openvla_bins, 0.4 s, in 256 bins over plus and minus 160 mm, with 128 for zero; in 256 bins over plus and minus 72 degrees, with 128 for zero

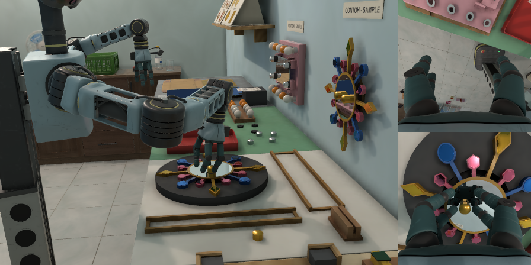R 20 97 1150, -17 96 21, -37 -26 89, 32, tips 19 -24 131, 19 24 131, -19 22 130, -19 -22 130. L -232 -219 1657, 4 96 29, 34 26 -91, 112, tips 19 66 131, 19 -66 131, -19 -66 131, -19 66 131. Base. Camera 488, -4 -96 -29

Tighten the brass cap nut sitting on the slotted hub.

137 129 122 124 46 103 74 128 128 128 128 128 128 128 128 128 128 128 128 128 128 128 128 128 128 255 128 128 128 128 128 128 128 128 128 128 128 128 128 128 128
